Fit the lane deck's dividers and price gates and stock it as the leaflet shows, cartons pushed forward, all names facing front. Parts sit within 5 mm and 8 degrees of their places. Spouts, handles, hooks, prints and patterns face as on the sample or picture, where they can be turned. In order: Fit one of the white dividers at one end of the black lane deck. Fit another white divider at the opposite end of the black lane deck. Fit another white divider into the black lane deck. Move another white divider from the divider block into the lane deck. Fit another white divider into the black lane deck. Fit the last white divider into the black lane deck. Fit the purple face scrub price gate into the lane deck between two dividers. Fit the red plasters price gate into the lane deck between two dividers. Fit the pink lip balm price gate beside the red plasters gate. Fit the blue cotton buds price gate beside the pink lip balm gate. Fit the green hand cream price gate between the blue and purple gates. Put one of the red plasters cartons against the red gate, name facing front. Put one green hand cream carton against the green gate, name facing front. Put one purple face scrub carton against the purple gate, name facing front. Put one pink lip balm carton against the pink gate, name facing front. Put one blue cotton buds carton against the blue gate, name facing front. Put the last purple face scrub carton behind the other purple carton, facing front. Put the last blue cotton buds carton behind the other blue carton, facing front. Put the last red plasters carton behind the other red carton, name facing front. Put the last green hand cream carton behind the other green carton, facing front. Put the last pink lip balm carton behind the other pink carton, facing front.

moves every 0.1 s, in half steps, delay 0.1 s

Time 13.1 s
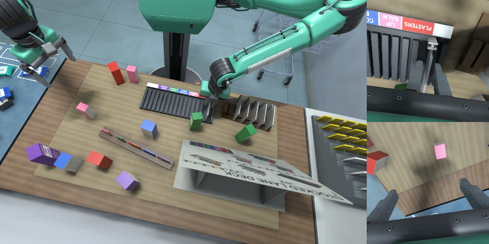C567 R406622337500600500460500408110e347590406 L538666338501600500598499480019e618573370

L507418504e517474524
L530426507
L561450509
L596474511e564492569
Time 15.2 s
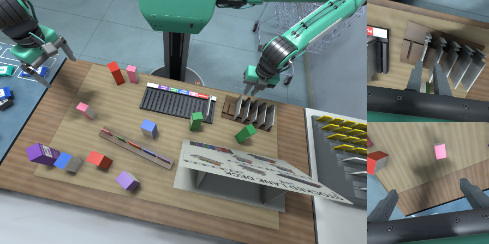C567 R406622337500600500460500408110e347589406 L578648342502600499598497483019e646573403

L534488508497494496500e508494524
R501498503 L537486508498494495500e510494525
L539486511498492495500e510494528
L543486513497490496500e510496532
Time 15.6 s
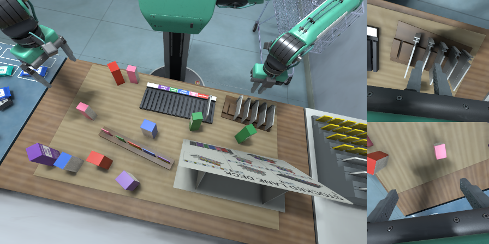C567 R406622337500600500460500408110e347589406 L585645343505600498599494488019e649572410

L544486516499490497500e514496539
L545486518499490497500e512500538
L546488519499490497500e515502541
L545490521498490499500e514504543
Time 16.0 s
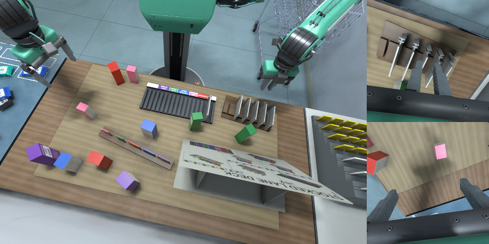C567 R406622337500600500460500408110e347590406 L595643347507600497600492496019e652573420

L542492524498490499500e513510540
L539492525500490500500e514516539
L536496525500490500500e514518539
L534498526499492502500e512520538
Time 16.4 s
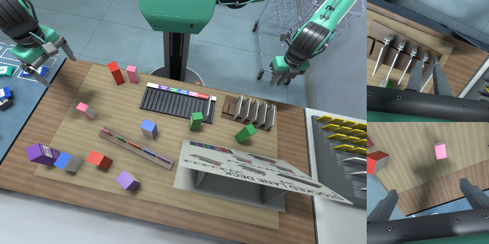C567 R406622337500600500460500408110e347590406 L605641351507600497600493503019e656577430

L527502525501492503500e513522536
L523504525500494504500e510528530
L519506525502496505500e510532528
L513508523502496505500e510534523
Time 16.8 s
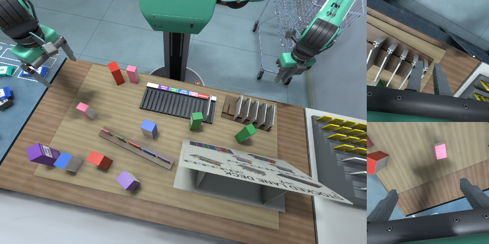C567 R406622337500600500460500408110e347590406 L611642357504600497600496509019e659585438

L505510521502498505500e511538519
L500512518501500507500e507538513
L496512516501500507500e505540507
L490512515501502507500e505546503
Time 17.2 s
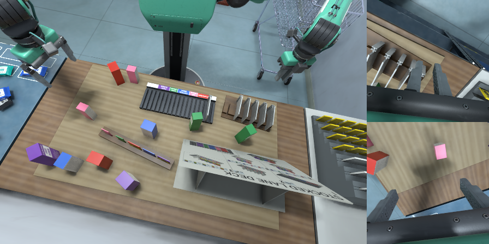C567 R406622337500600500460500408110e347589406 L612645360499600498599501510019e661593441

L486512511502506505500e505550494
L481512506502508505500e506552488
L478510504502508505500e503552481
L474508502500508504500
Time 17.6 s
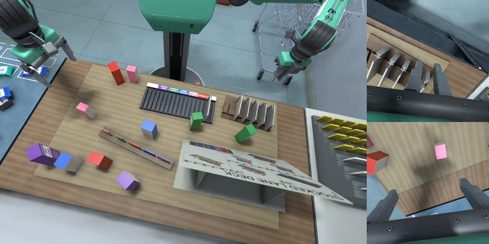C567 R406622337500600500460500408110e347589406 L608647362494600499600506506019e661602440

L470508501500510504500e500548473
Re503498499 L470504498501512503500e497542467
L470502498501512503500e496534464
L466498496499514502500e492530458
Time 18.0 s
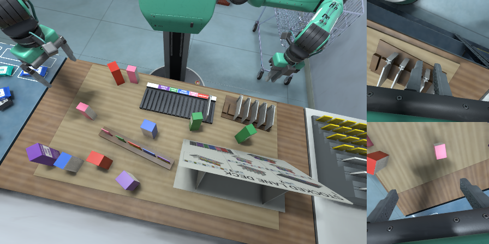C567 R406622337500600500460500408110e347589406 L603649361491600500600509499019e661610434

L467496494500514500500e494524459
L470496493501514498500e494518459
L471494494499514497500e493512461
L473494495497512496500e493508465
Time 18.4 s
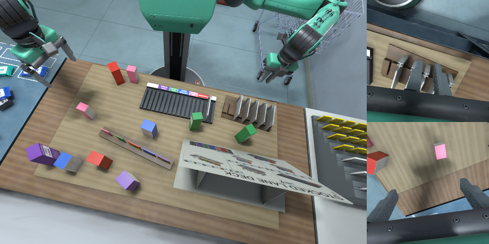C567 R406622337500600500460500408110e347589406 L596649360492600501599508488019e660613426

L475492496497512496500e491506464
L477490497499512497500e490502463
L479490496500510496500e494498468
L482492495498510495500e491496469
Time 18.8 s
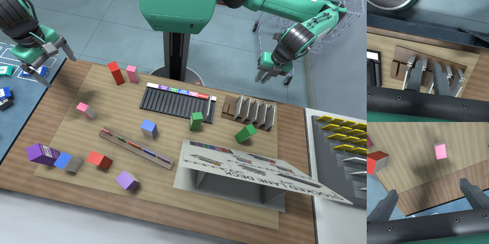C567 R406622337500600500460500408110e347589406 L590647358494600501598506480019e658614419

L484492496498508495500e492498471
L485492499499508497500e492494476
L489492499499508497500e496496482
L491492500498506495500e493496478
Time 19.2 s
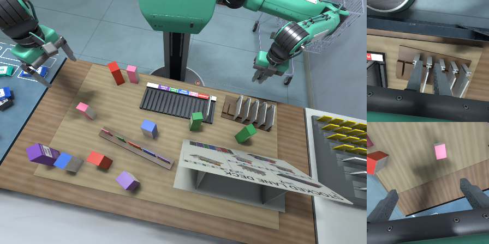C567 R406622337500600500460500408110e347589406 L587646357498600501596502473019e657612414

L491494500498504495500e496494482
L494494499499504497500
L497494501
L499496502
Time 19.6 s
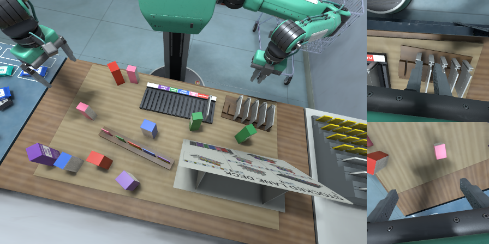C567 R406622337500600500460500408110e347589406 L585645357501600500595499470019e656611412

L499498502
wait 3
L499498502
L496502495
L488508485
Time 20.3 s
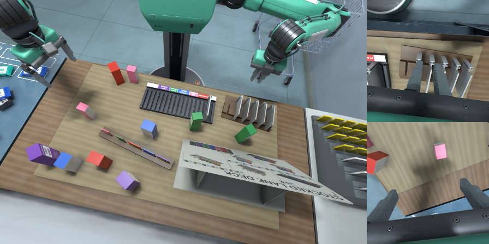C567 R406622337500600500460500408110e347589406 L585645356500600500595500470019e656612411

L474526464
L463542445
L460550439
L461546444
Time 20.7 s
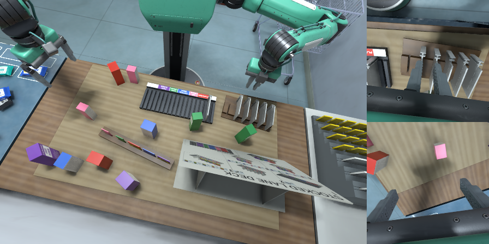C567 R406622337500600500460500408110e347589406 L579652347501600500595500470019e650616399

L474530464
L488514485
L495504497
hold
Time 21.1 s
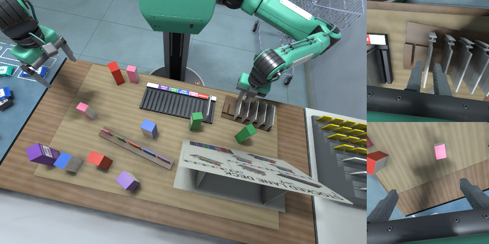C567 R406622337500600500460500408110e347589406 L574658340501600500595499470019e647619394

hold
hold
L505510503
L509526505
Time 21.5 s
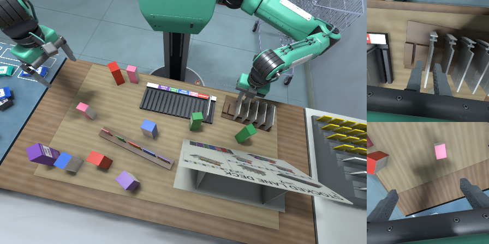C567 R406622337500600500460500408110e347589406 L574659340501600500595499470019e647619394

L508544506498498499500
L503552504e500508504
L501536503500500500500e501506503
hold
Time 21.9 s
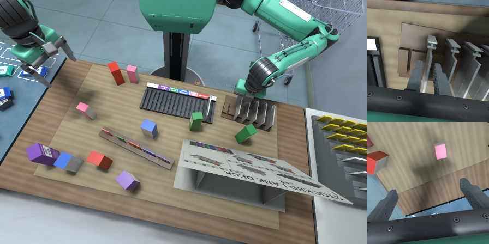C567 R406622337500600500460500408110e347589406 L576669340501600500596499470019e648621396

hold
L499498502500500500481
L499498502
hold
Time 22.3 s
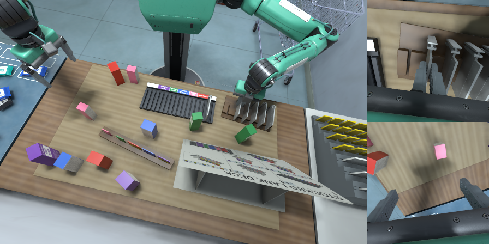C567 R406622337500600500460500408110e347589406 L575669340501600500596499470003e648622396

hold
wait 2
L501486503
L499468502
L495440502
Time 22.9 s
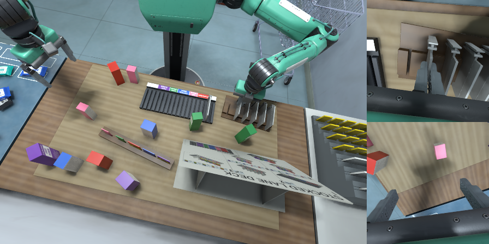C567 R406622337500600500460500408110e347589406 L575667340501600500596499470003e648621396

L482418504
L449420507500498500500
L415442512
L386468516500498500500e437478413
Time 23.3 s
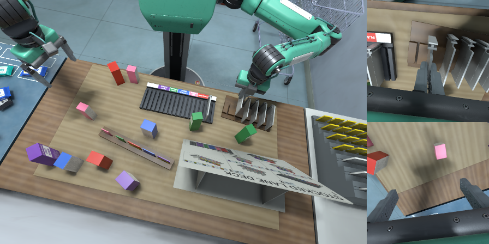C567 R406622337500600500460500408110e347589406 L568651341501600499596499471003e642617386

L373488516500496500500e421472408
Re501502498 L367496517500496500500e411476407
L367500517500496500500e402474411
Re502506496 L367500517499496502500e394478418
